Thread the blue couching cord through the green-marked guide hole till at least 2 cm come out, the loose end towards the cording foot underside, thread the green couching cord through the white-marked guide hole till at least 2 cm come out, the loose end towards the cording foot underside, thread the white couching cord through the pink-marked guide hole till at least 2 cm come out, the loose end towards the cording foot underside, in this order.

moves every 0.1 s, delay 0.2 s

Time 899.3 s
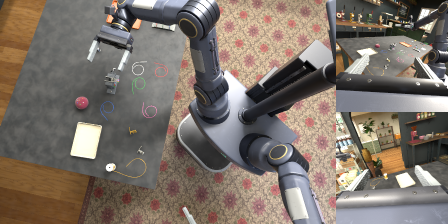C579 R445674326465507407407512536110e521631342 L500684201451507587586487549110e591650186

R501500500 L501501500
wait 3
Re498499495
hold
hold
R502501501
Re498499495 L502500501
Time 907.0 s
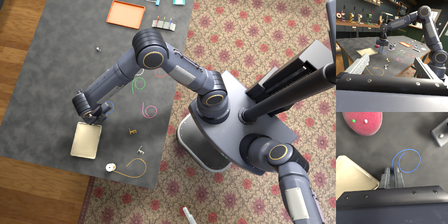C579 R427742294499600501575500566009e488646326 L500684202451507587586487550110e592650186

hold
R498502503500502500500
R495501506500504500500e498503504
R494501509500508500500e497505508
R494501510500511500500e497505509
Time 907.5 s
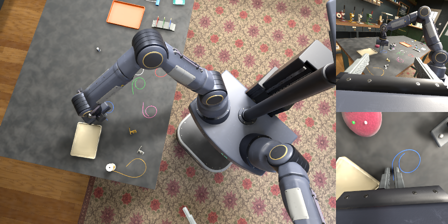C579 R426742295499600501576500565009e487646326 L500684201451507587586487550110e592650186

R495501508501515501500e497504507
R497501506501518500500
R498501506500519500500
R498501506500518501500e499501504
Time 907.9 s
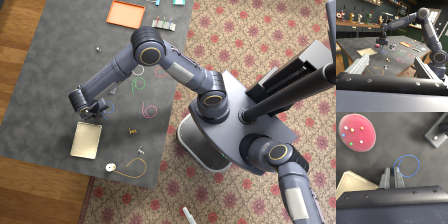C579 R423742298500600501589500545009e486649330 L500684202451507587586487550110e592650186

R498501506500516501500e499502505
R499501506500514500500
R500501506500513500500
R500501506500512500500
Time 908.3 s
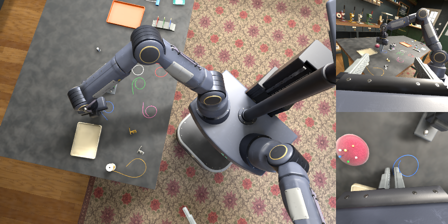C579 R422742301500600501597500522009e485649331 L500684201451507587586487550110e592650186

R500501504500507500500
hold
R501501500501500500497
hold
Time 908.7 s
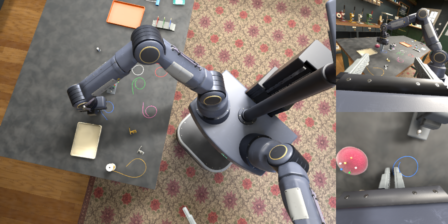C579 R422742302500600501599500511009e486649331 L500684202451507587586487550110e592650186

R501501500500500500500
hold
hold
R501501500500500500497
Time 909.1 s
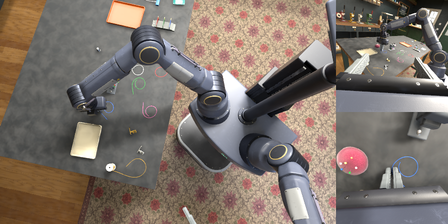C579 R422742302500600501599500511003e485649331 L500684202451507587586487550110e592650186

hold
hold
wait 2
R502502500e500501504
Re498505511
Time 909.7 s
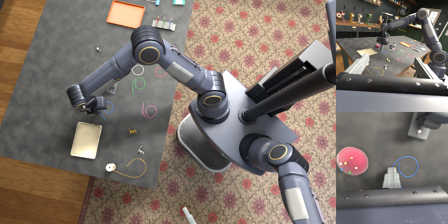C579 R422742302500600501599500511000e485649331 L500684201451507587586487550110e592650186

Re497508516
Re496510517
Re496511518
Re495513518
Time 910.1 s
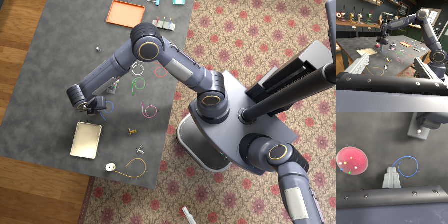C579 R422742302500600502599500511000e484652337 L500684202451507587586487550110e592650186

Re495514518
Re495516518
Re495517517
Re494519517
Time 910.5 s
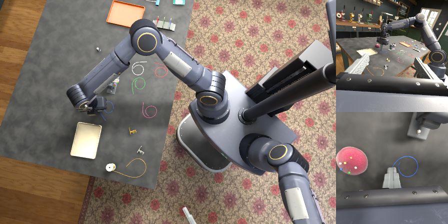C579 R422742302500600502599500511000e482658345 L500684202451507587586487550110e592650186

Re494520516
Re493523516
Re493524515
Re493525513
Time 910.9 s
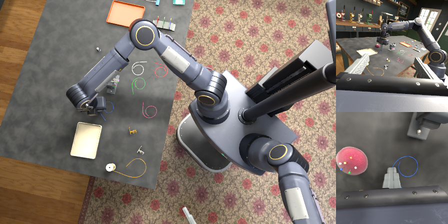C579 R422742302500600502599500511000e479667352 L500684202451507587586487549110e592650186

R501496500e496516508
R502488501e500502502
R503479502503496502500
R504474505508491504500
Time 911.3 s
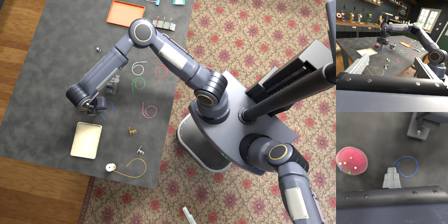C579 R422741302500600501599500511000e478674356 L500684202451507587586487550110e592650186

R505473506511488505500
R506476508512487506500
R506480508512488507500
R506482508511488509500
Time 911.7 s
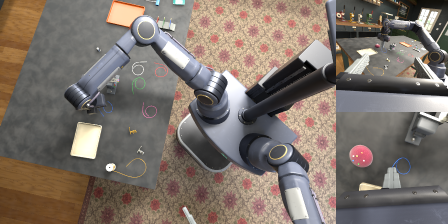C579 R423730305493599513597503525000e482665354 L500684202451507587586487549110e592650186

R506483509511488510500
R506485509511489510500e516482501
R506486509510490511500e518482502
R507486509509490512500e521480501
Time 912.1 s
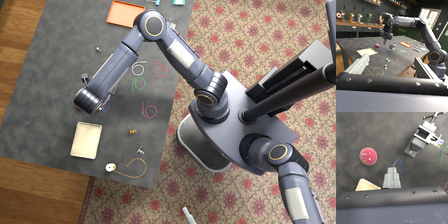C579 R426722308476593527590510543000e489656353 L500684202451507587586487549110e592650186

R507487508509491513500
R507488508509491514500
R507488509508492514500
R507488510508492515500
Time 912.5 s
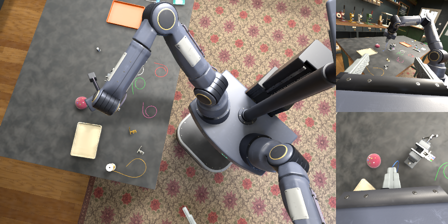C579 R428716312455582535579519558000e499647354 L500684202451507587586487549110e592650186

R507488509508493516500
R508489508507493516500e533478488
R509490509506494516500e532481488
R509492510505494516500e525487493
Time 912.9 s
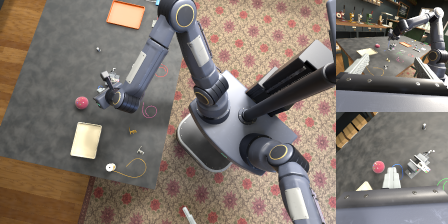C579 R430711315436567537568527568000e509639351 L500684202451507587586487549110e591650186

R509493509505494517500e510501510
R510492509505495517500e497514527
R511492510504496518500e491522534
R511492512503497519500e489525534
